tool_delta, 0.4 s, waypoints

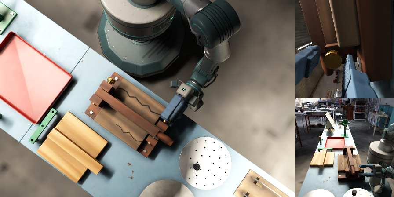R 84 1253 23, -58 0 -81, 36 89 -26, 45. Base. Camera 1314, 0 100 9, 100 0 0

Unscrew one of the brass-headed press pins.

R488487500500499607474 B500500500
